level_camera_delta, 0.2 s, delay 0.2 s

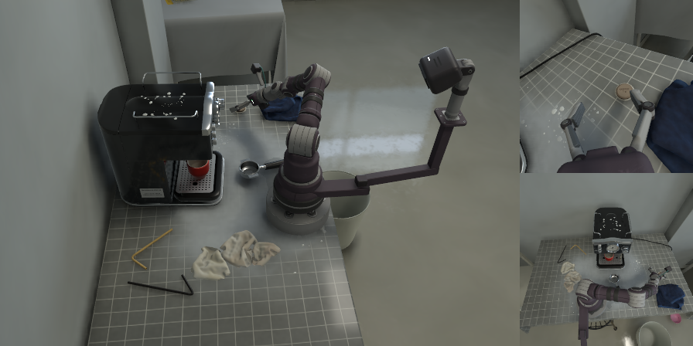R -62 932 1244, -62 61 49, 62 0 78, 73. Camera 1001, 0 71 71, 100 0 0

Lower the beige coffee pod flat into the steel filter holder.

R502503539497514496500
